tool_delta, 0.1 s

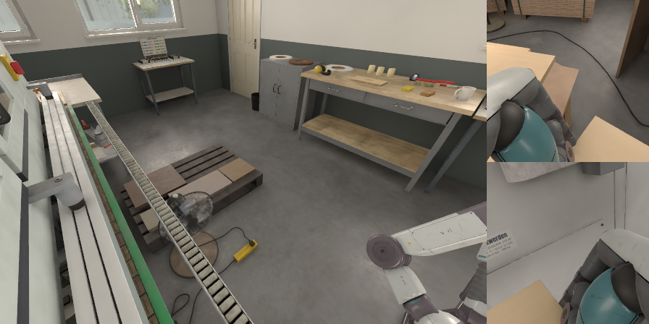R 495 942 -183, -6 75 -66, -99 1 11, 0, tips 30 55 100, 25 63 155, 9 54 93. L 810 937 -526, -46 88 7, -10 -13 99, 0, tips 30 -55 100, 25 -64 155, 9 -55 93. Base. Camera 1518, -1 61 79, 100 2 0

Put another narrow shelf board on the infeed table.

R510484504503502499500t500500500i507466482 L510517508497502502500i508537480 B516481481
